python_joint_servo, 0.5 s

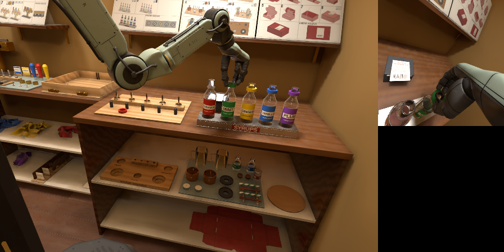R joints 15 23 98 1 -82 -2, 700 -142 210, 3 -1 -100, 97 -23 3, 34, tips 19 29 149, 30 81 150, 8 82 150, -14 52 68. Torso joints 787. Base. Camera -76 -617 439, 66 60 -45, 69 -72 4
arm.servo_j([0.262, 0.400, 1.713, 0.022, -1.434, -0.030])
arm.gripper.move(0.034)
arm.move_thumb(0.019, 0.029, 0.149)
arm.move_index(0.030, 0.081, 0.150)
arm.move_middle(0.008, 0.082, 0.150)
arm.move_ring(-0.014, 0.052, 0.068)
torso.move(0.787)
base.move(0.000, 0.000, 0.000)

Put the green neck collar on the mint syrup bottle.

arm.servo_j([0.262, 0.390, 1.695, 0.022, -1.407, -0.031])
arm.gripper.move(0.019)
arm.move_thumb(0.020, 0.041, 0.146)
arm.move_index(0.030, 0.076, 0.149)
arm.move_middle(0.008, 0.075, 0.148)
